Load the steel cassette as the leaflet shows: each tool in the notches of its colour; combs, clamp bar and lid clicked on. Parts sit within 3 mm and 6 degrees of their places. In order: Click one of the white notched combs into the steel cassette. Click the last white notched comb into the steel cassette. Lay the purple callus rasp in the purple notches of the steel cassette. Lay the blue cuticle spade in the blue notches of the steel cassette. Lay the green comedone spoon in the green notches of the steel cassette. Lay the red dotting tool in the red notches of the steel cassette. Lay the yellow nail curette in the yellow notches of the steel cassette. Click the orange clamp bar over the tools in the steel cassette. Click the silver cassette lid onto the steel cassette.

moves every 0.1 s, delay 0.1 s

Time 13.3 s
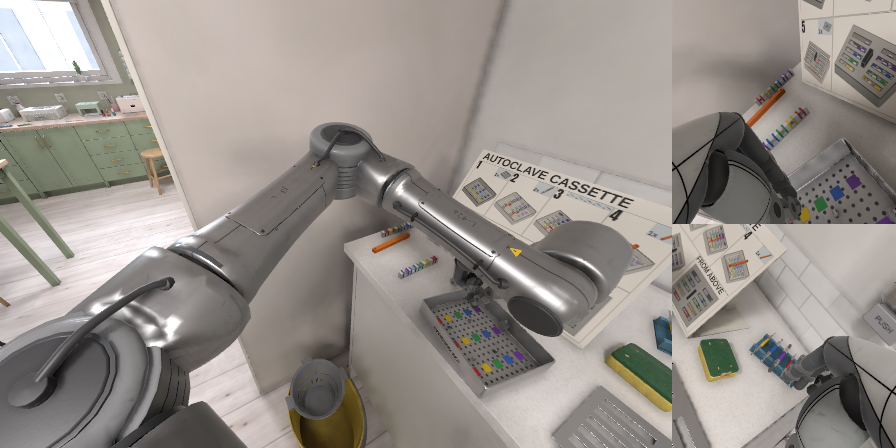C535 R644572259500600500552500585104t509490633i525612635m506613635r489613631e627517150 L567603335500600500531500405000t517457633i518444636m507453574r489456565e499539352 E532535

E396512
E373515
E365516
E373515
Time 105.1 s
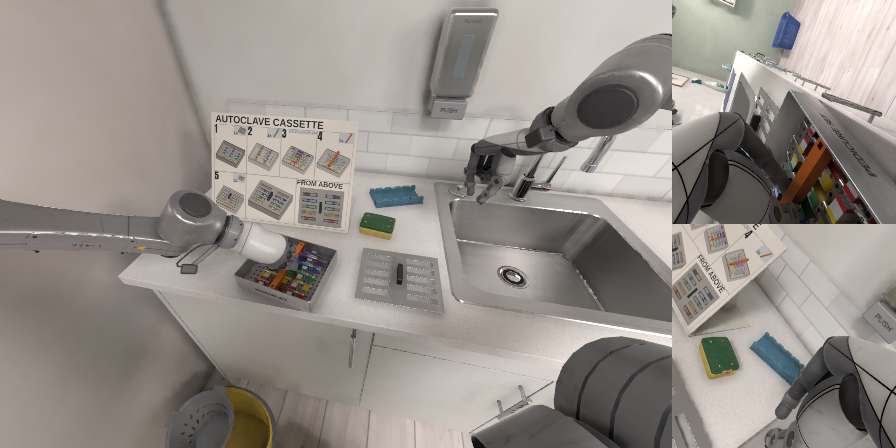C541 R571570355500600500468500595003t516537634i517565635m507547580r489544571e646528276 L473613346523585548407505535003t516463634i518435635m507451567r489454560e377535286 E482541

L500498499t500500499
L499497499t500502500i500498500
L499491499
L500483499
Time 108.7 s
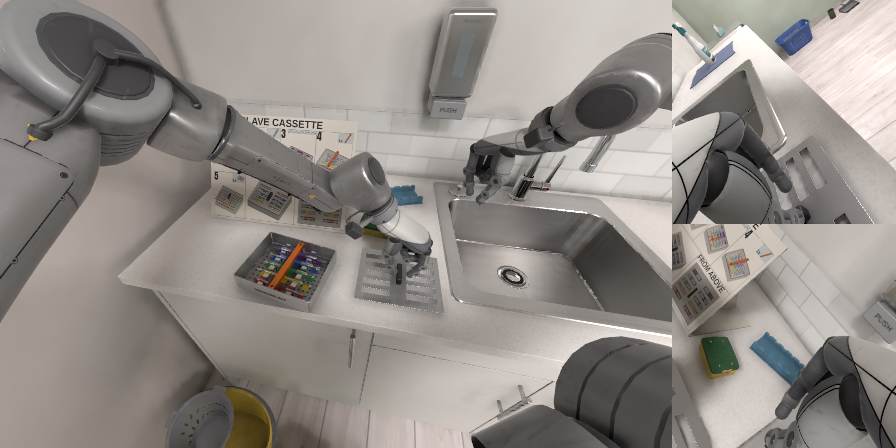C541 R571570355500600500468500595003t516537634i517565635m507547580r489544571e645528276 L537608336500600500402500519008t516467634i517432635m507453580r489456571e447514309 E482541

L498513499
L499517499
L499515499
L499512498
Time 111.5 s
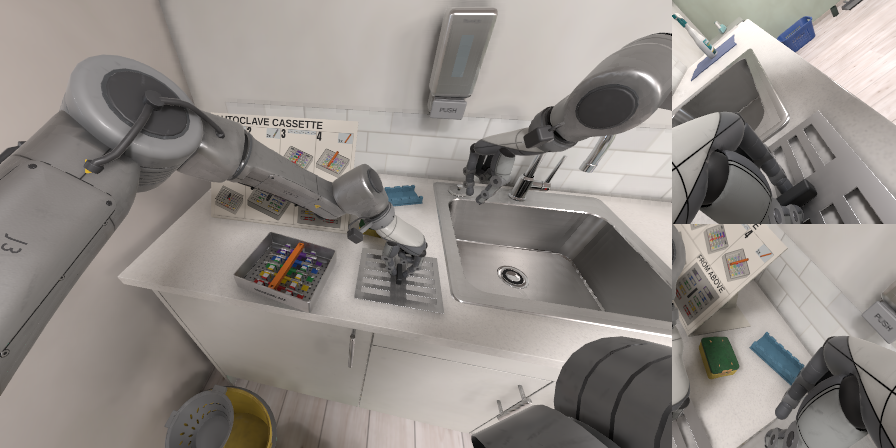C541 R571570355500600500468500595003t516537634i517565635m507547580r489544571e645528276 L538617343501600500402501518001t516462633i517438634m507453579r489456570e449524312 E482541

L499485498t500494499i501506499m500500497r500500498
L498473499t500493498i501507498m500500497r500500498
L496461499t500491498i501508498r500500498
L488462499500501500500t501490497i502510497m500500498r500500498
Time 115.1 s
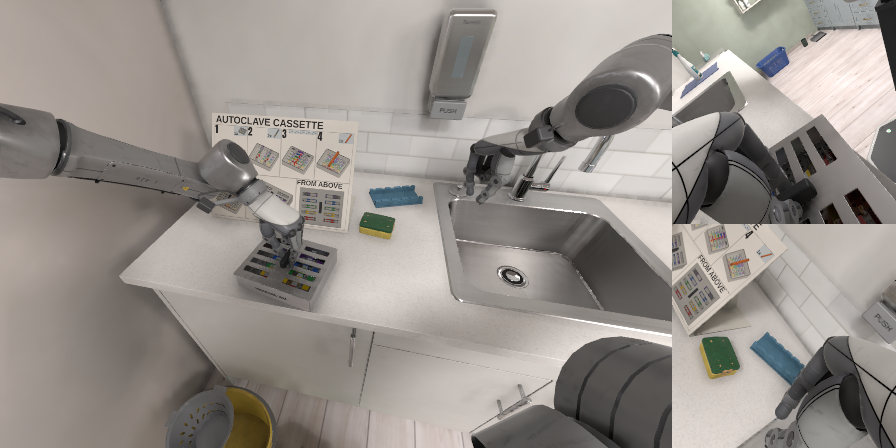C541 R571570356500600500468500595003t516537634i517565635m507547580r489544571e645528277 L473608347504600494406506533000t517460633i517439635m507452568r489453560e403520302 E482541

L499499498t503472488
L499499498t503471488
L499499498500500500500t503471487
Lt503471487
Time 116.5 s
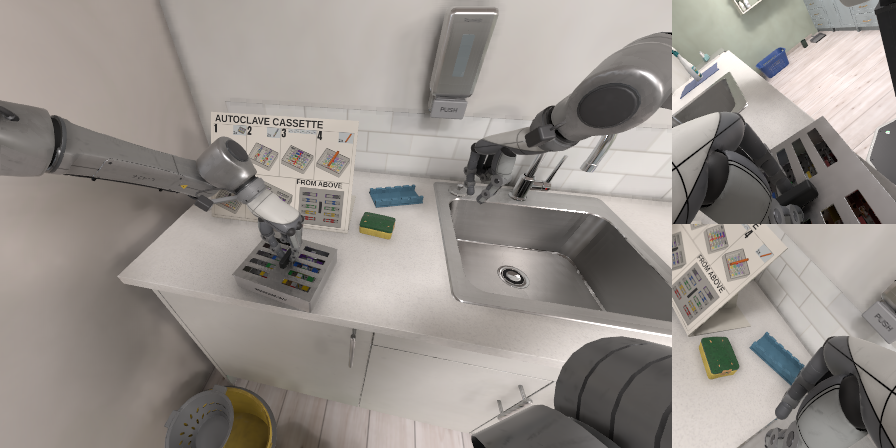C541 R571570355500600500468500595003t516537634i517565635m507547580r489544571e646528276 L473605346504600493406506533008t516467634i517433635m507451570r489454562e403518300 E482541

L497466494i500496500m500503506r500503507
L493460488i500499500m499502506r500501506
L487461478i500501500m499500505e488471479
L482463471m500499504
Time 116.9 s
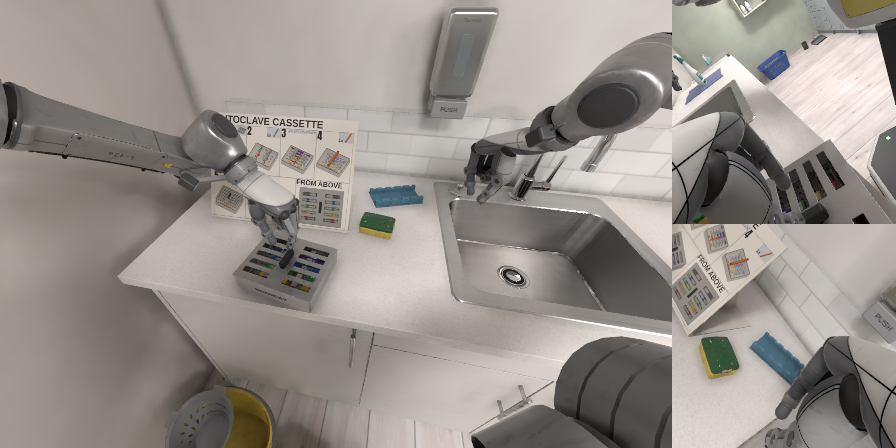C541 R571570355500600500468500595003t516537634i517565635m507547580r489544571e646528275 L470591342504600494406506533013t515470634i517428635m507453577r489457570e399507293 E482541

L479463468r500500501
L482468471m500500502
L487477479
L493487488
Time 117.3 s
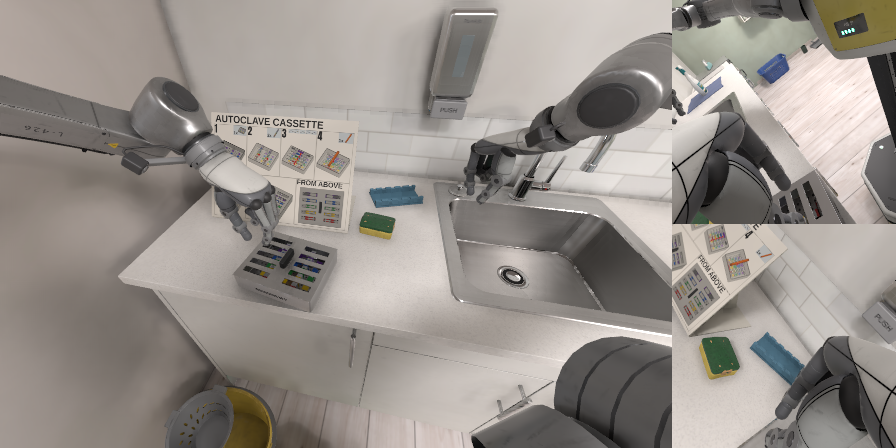C541 R571570355500600500468500595003t516537634i517565635m507547580r489544571e646528276 L464578331504600494406506533012t515470634i517429635m507453580r489457571e392497282 E482541

L497495495
hold
hold
hold
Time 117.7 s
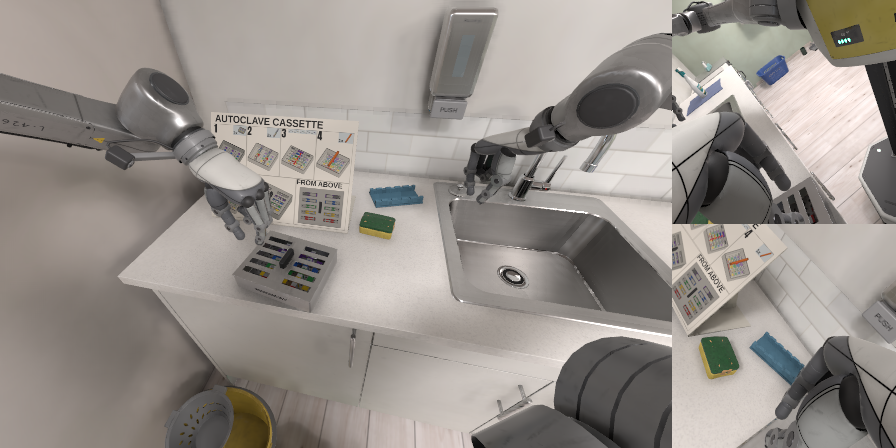C541 R571570355500600500468500595003t516537634i517565635m507547580r489544571e646528276 L463577330504600493406506533012t515470634i517429635m507453580r489457571e391497280 E482541

hold
hold
hold
hold
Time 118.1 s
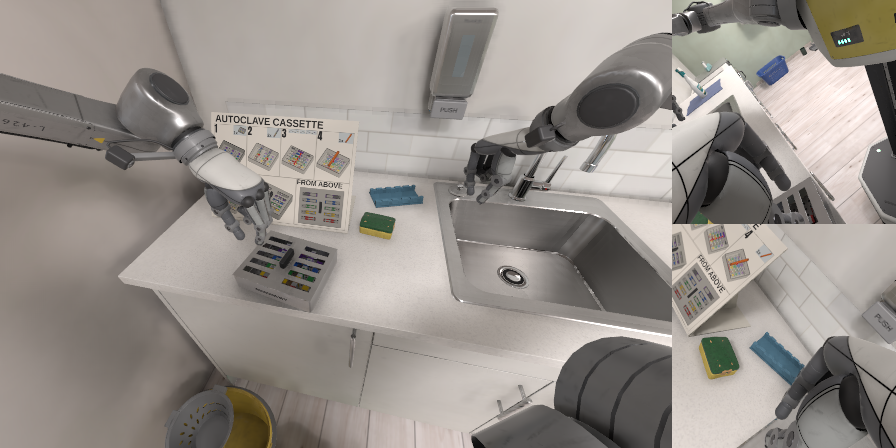C541 R571570355500600500468500595003t516537634i517565635m507547580r489544571e646528276 L463577330504600493406506533012t515470634i517429635m507453580r489457571e391497281 E482541

hold
hold
hold
hold
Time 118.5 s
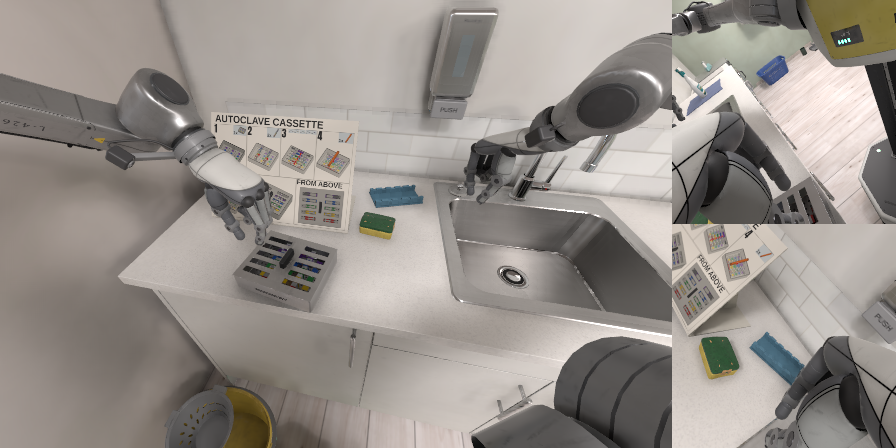C541 R571570355500600500468500595003t516537634i517565635m507547580r489544571e646528276 L463577330504600493406506533012t515470634i517429635m507453580r489457571e391497281 E482541

hold
hold
hold
hold
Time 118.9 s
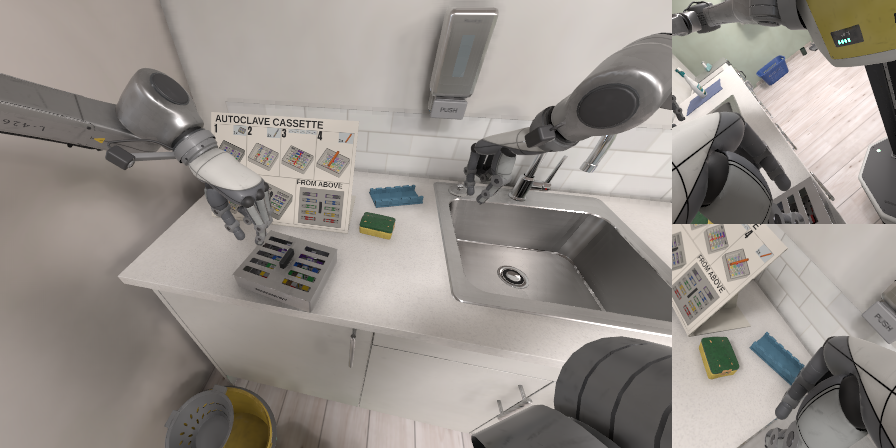C541 R571570355500600500468500595003t516537634i517565635m507547580r489544571e646528276 L463577330504600493406506533012t515470634i517429635m507453580r489457571e391497281 E482541

done
